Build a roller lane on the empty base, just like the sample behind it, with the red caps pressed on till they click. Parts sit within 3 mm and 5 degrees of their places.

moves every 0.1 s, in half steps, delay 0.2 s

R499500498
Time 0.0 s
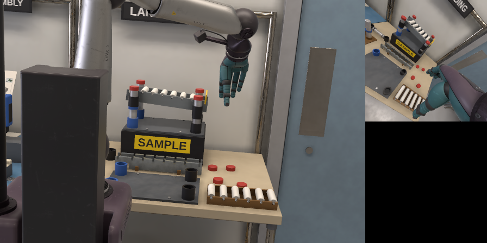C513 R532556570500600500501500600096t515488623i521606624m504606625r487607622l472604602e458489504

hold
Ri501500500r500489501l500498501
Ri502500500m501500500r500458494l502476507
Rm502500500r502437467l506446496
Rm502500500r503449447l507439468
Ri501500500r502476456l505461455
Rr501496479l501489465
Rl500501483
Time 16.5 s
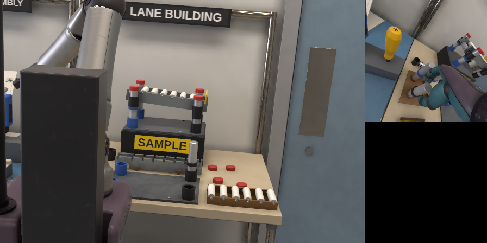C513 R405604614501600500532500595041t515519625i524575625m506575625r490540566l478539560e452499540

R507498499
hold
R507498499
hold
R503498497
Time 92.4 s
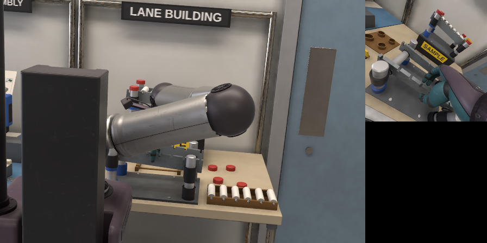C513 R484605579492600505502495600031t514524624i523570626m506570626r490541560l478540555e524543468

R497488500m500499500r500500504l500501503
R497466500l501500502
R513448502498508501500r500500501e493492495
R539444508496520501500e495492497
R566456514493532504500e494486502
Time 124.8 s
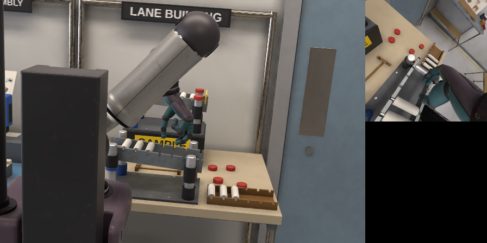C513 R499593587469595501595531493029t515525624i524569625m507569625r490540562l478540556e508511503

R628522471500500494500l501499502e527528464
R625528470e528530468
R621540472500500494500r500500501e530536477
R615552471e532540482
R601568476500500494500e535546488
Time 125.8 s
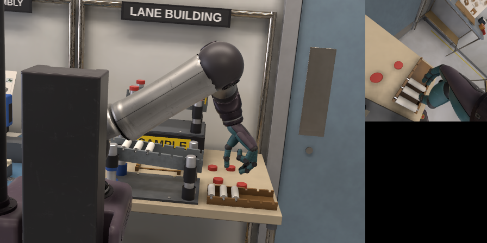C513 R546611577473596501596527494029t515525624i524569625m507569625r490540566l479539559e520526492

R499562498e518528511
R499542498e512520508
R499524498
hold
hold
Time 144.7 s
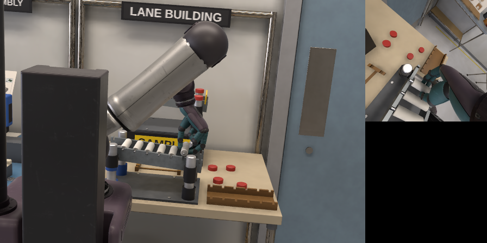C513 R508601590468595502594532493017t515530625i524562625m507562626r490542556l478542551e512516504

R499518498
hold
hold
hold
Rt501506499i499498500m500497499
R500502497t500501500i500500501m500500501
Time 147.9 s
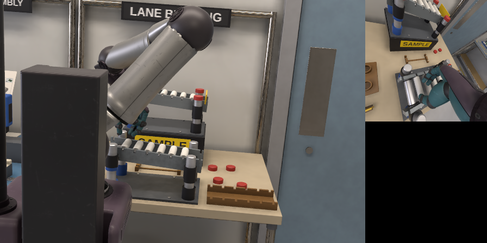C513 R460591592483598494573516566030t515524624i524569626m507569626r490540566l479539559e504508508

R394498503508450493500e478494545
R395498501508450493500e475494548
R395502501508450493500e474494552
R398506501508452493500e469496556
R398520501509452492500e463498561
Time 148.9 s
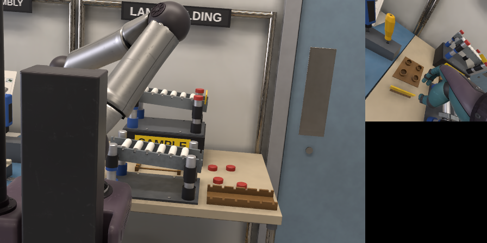C513 R419598594498600498516502599030t515524624i524569626m507569626r490540566l479539559e492507530

R482612497e472548593
R493598495e480550578
R499576496e487544561
R502554496e493534543
R502532499
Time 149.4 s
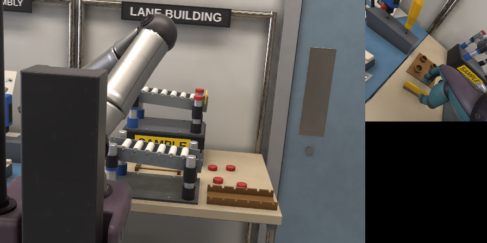C513 R413621594500600500506500600030t515524624i524569626m507569626r490540566l479539559e484516552

R502516499
R502506499
hold
hold
hold
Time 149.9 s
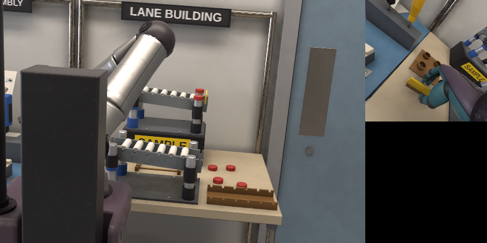C513 R413625594500600500506500600030t515524624i524569626m507569626r490540566l479539559e483519555

Rt500505500i500493500m500494500
hold
Rt500505500i500493500m500494500
Rt500505500i500493500m500494500
Rt500504500i500493500m500494500
Rt500504500i500493500m500494500
Rt500505500i499493499m500494499
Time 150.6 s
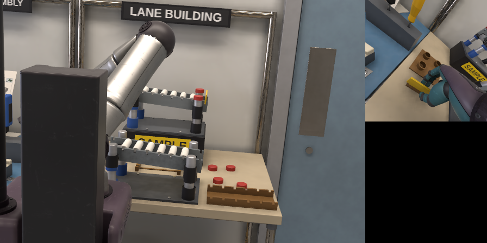C513 R413626594500600500506500600017t515530624i524561626m507562626r490540566l479539559e483519555

Rt500505500i499494499m500494499
Rt500505500m500494500
Rt500502499i500498499m499500500
Rt500506498i499497499m499499499r500500499l500500499
Rt501511496i499495498m499498497r500500497l500500497
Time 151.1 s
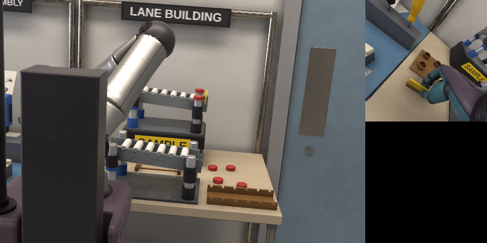C513 R413626594500600500506500600003t515535625i524552626m507553625r490540566l479539559e483519555

R500488497t501512496m500496497
R500466497i498493498m500495498r500500497
R503434497i498493497r500500497l501501498
R506404498i498492497l501501498e513442420
R511380498500504500500r500500497l501501498e521436399
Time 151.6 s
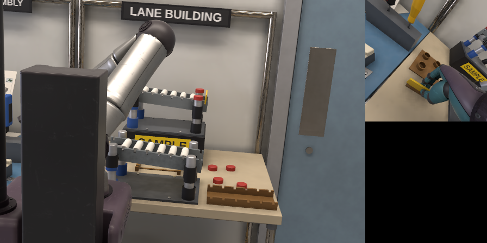C513 R413624594500600500506500600001t515537624i524553626m506553624r490540563l479539556e483518554

R519366497500508500500r500500497l500500498e525442388
R536362495498514501500e532452385
R556368494498522501500r500501498l500500498e540468388
R578386496498532501500e545482397
R598410494498540501500e546494407
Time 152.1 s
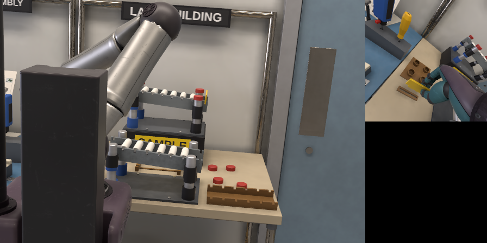C513 R416601594500600500510500600001t515537624i524552626m506553625r490540559l479540553e487506535

R611438494497548503500r499501499l500501499e543500418
R618464493497550503500e536504429
R621484493497552503500e528504438
R621496493498552501500r500501499l500501499e522504443
R618502493498550501500
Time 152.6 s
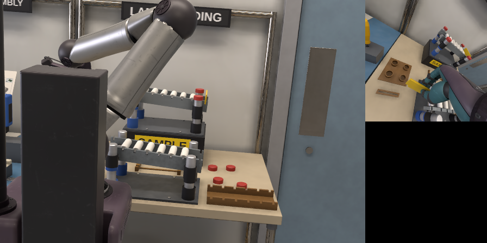C513 R437584593498600499539502592001t515537624i524552625m506553625r490541557l478541551e497505514

R618504493498550501500
R618504493498550501500
R621504493498552501500e505500464
R621504493498552501500e504500468
R618504493498552501500e502500475
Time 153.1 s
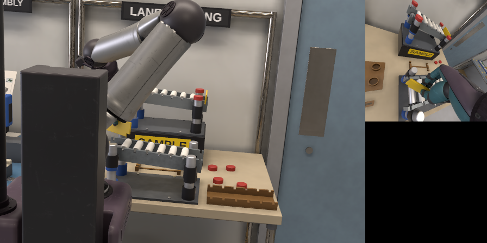C513 R461584592496600499569504572001t515537624i524552625m506553625r490542556l478542551e500505504

R618504493498550501500e500498479
R618504493498550501500e498498486
R618504493497550500500e501500492
R618504493498552501500e502502499
R618506493498550501500e507506505
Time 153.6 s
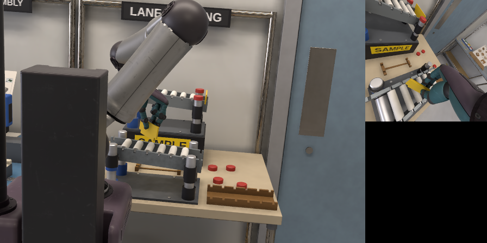C513 R482585591494600499588506547001t515537624i524552625m506553625r490542556l478542551e500505500

R618510493498550501500e511508509
R615520492498548501500e517514517
R613530492498548501500e524520524
R594540492497542500500e526524527
R564550495497530500500e526524527
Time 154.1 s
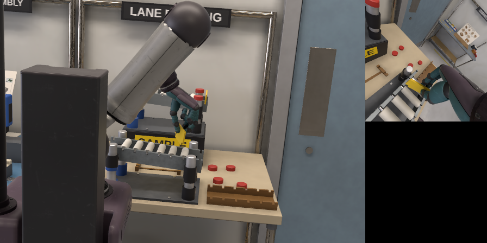C513 R508587590492600500599508510001t515537624i524552625m506553625r490542556l478542551e503507501

R534546497
R514532498
R504514499502502499500
hold
hold
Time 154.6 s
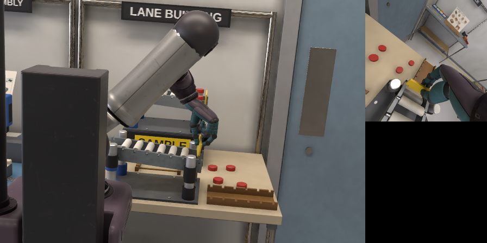C513 R519595589492600500599508494001t515537624i524552625m506553625r490542556l478542551e507511505

hold
R502500499500502503500
R503502497499504508500
R506504498501508513500
R509506498499508514500
R509506498499508514500
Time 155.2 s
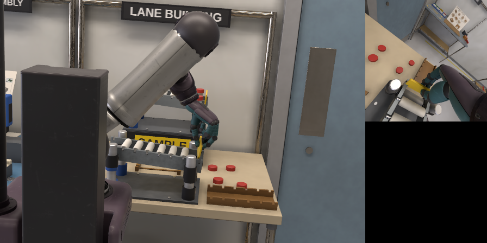C513 R520596589490599501599510492001t515537624i524552625m506553625r490542556l478542551e508512505

R507506499498508513500
R504506499499506508500
R502508499
R502506499t502509497m500494497r500501500
R504504499
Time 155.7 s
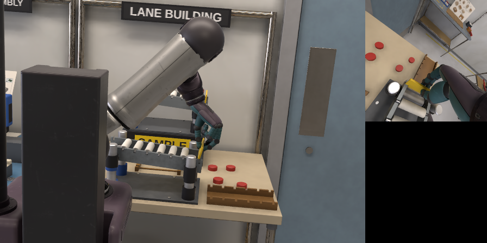C513 R521598589482598501597518487001t515537624i524552625m506553625r490542556l478542551e510514506

R506502498
R506502498500500494500e504504502
R500502497499500487500
R493502498500500479500
R486504499499500477500
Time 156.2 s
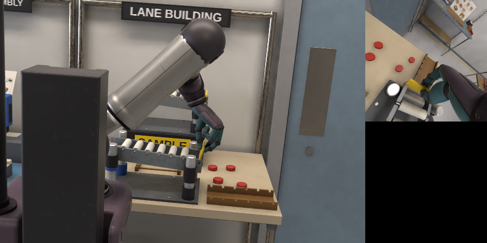C513 R522599589482598501598518487001t515536624i524551625m507552625r490543556l478542551e511514506

R484504500499500477500
R484506500498500483500
R489508499499500487500
R490508498499500490500
R493506498499500490500
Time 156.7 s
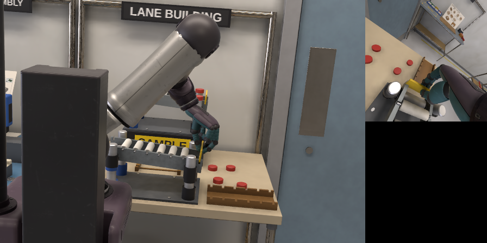C513 R521600589495600500599505487001t515536624i524551625m507552625r490543556l478542551e508512509

hold
hold
hold
hold
Rt501505499i499497499m500498499
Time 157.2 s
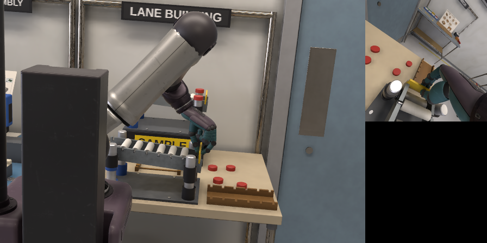C513 R520601589501600500599499487001t515536624i524552626m507553625r490543556l478542551e506511512

Rt499500500i500499500m500499500
Rt500498500i500502500m500502500
Rt500496500i500504500m500504500
Rt500489500i500514499m500513500r500499502l500499501
Rt500481500i500526498m500522499r500498504l501498505
Rt500486500i499520499m500520500r500499503l500499504
Ri500511500m499511500r500499506l501498504
Ri500502501l500499504
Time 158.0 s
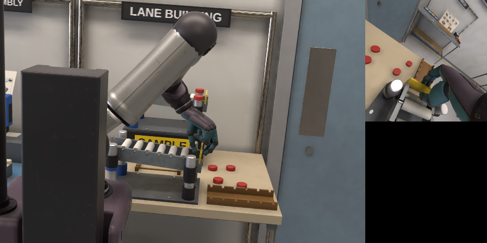C513 R520601589501600500599499487034t515521624i524571625m507570625r490541559l478540553e506511512

Rr500499505l501499504
R499486498r500500502l500500503
R499464498r500500502e491490489
R507444502500494500500e486484478
R522432507500484500500e488484465
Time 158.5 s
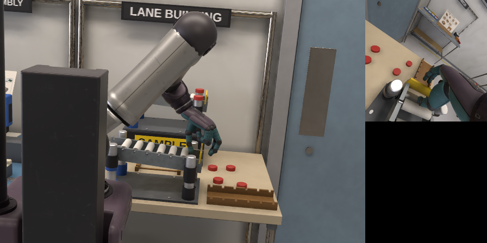C513 R520600589501600500599499487044t515517624i524577625m506577625r490540565l479539559e506511511

R539444514500472500500e498494462
R554472519500462500500e514508464
R565502523500456500500e529524469
R569524525500454500500e540534473
R570536526500452500500e546542476
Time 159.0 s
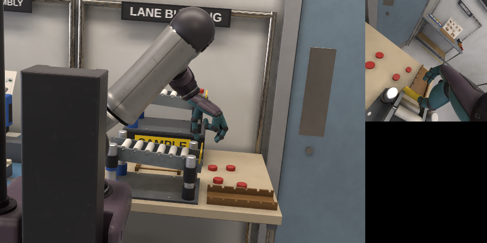C513 R526591592501600500600499502044t515517624i524577625m506577625r490540566l478539559e506510505

R569544527502452499500e550548478
R568550526503452500500e551554479
R568554526503452500500e552560481
R568562526501452502500e552566484
R568570526500454500500e553574488
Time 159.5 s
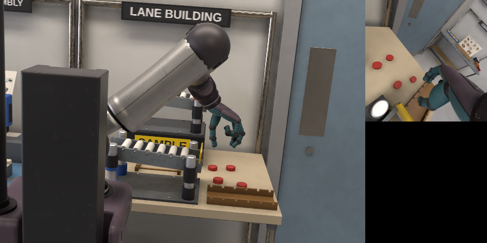C513 R539597597501600500595499531044t515517624i524577625m506577625r490540566l478539559e514518502

R564582524502456499500e553578494
R555594521502460499500e550582499
R543596516503470500500e542574503
R525588507e531560508
R510564505502492499500
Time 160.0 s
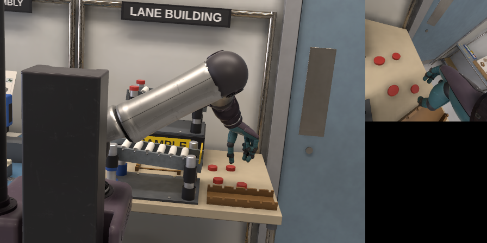C513 R553614603500600500579500561044t515517624i524576625m506577625r490540566l478539559e526535500

R501536502502496499500
hold
hold
hold
hold
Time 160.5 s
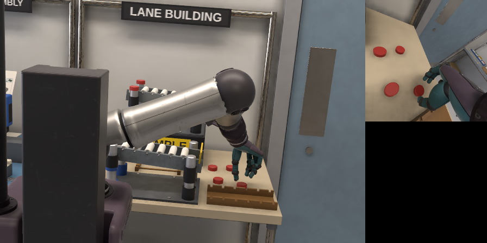C513 R555624604500600500575500566044t515517624i524576625m506577625r490540566l478539559e529540501

R496512498
R496526498
R496538498
R499538498
R499528498
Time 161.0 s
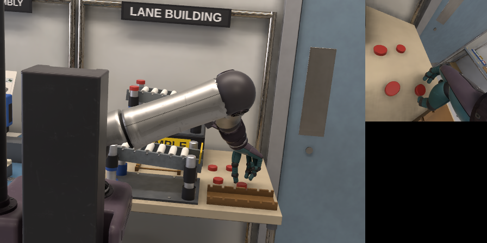C513 R555627604500600500575500566044t515517624i524576625m506577625r490540566l478539559e529541501

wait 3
R497498497
hold
Rt500505500i500495500m500496500
hold
Ri500495500m500496500
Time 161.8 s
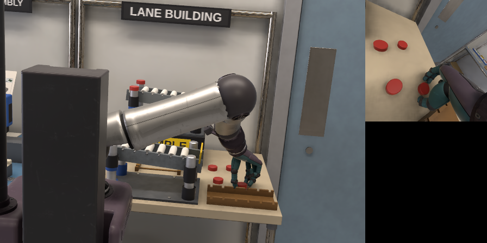C513 R555632604500600500575500566044t515517624i524576625m506577625r490540566l478539559e530543502

Rt500504500i500495500m500496500
Rt500504500i500495500m500496500
Rt500504500i500495500m500496500
Rt500504500i500495500m500496500
Rt500499500i499500500m500496501
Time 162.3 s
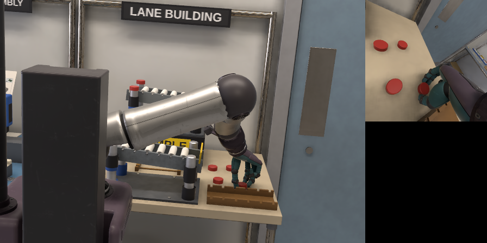C513 R555631604500600500575500566031t515523624i524568625m506570625r490540566l478539559e530543502

Ri500501500m500499501
Rt500507499i499496499m500499499
Rt501513497i500493498m500497498r500500497l501500498
Rt501511498i500494499m500498499
R497486500t501510498m500497499r500500497l501501497e500500497
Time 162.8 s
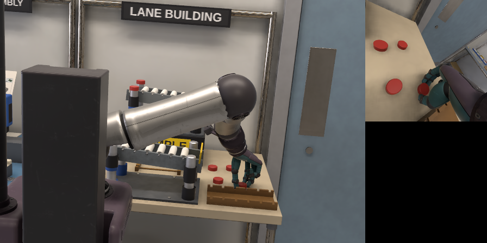C513 R555631604500600500575500566029t515523625i524567626m506567625r490540566l478539559e530543502

R496462498t501510498i499494499m500496499r500500497e495486491
R485432489500494500500l501500498e486468475
R469404477500484500500r500500497l500500498e475448453
R449390460500474500500t501511498m500496498r500500497l500500498e468440430
R430388447500464500500i499493498l500500498e464442412
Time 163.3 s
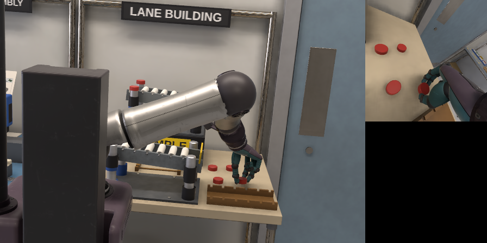C513 R554625603500600500574500567027t515525624i524566626m506567625r490540561l479540555e529541501

R416394437500458500500t501513497m500495498r500501497l500501498e460452399
R407402430498454501500t501514497i498492498m500494498l500501498e459466392
R414418434498456501500e466482400
R431440448498466501500t502514497r499501499l500501499
R452458463500474500500l500501499
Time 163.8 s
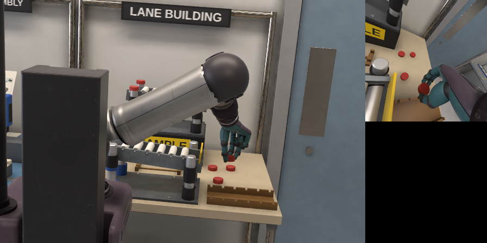C513 R540604592500600500555500584026t515525624i524566626m506567625r491541557l479541552e522530484

R464470473500480500500e493512458
R466474476501482502500r500501499e506532461
R463476479500482503500e535586461
R463474476500482503500e560650466
R450464461498476501500e565686468
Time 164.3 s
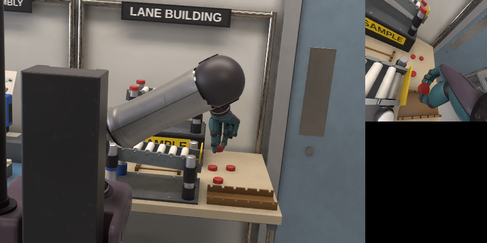C513 R530596584500600500538500592026t515525624i524566626m506567625r490542556l478542551e520533470

R433456444500466500500e550688475
R417464432500458500500e532676485
R416484430500456500500e518656490
R433516447500466500500
R458538467499478498500e503604503
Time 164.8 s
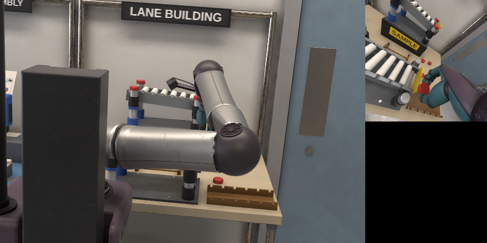C513 R518589576499600501519499598026t515525624i524566626m506567625r490543556l478542551e528562465

R478538484
R490524495
R496510501498498501500
hold
hold
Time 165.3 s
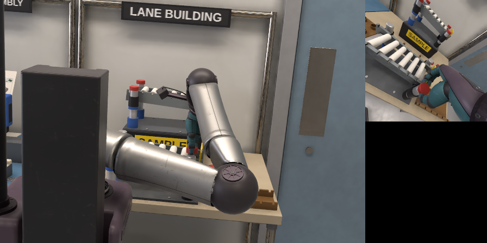C513 R512595570500600500507500600026t515525624i524566626m506567625r490543556l478542551e529582465

R497500500
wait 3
R497500500
hold
hold
R501508502501500502500t501517495i499490497m500493498
R503514503502500506500t502529490i498484495m500488496r500500501l500500501e497526497
R503520503t503535486i498481493m500485494e497532500
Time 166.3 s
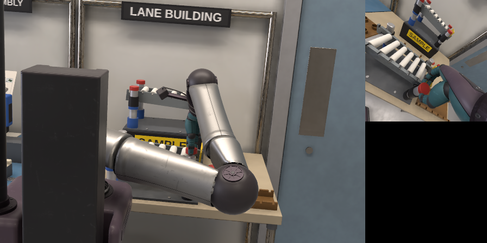C513 R511595570499600500506500600026t515525624i524566626m506567625r490543556l478542551e529582465

R500520503t504535486i497480493m499483493e498536504
R498522501i497480493r500501499l500500499e497530500
R497524500e497530505
R497528500e496532501
R498530501e494534500
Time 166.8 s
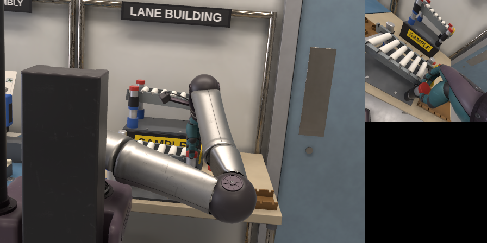C513 R512598571496600501506499600024t514527624i525565625m505567625r490543557l478542552e529587465

Re496524498
R498522501
hold
hold
hold
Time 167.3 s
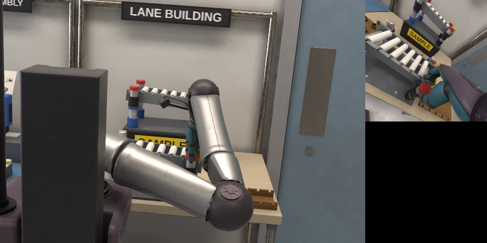C513 R512601571497600502506498600024t514526624i525565625m505566624r490543556l478542551e528592466

R500508500e500514506
R500500500e502516511
R498492501e504518517
R498486501e504512520
R498484501e504508517
Re504502510
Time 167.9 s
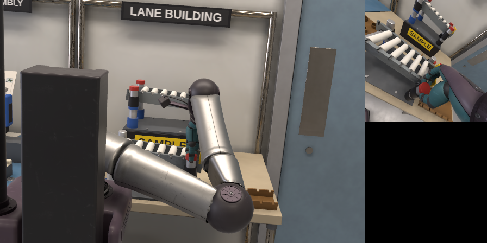C513 R512600571497600501506499600024t514526624i525564625m505566624r490543556l478542551e529593467

hold
hold
hold
R499496498
hold
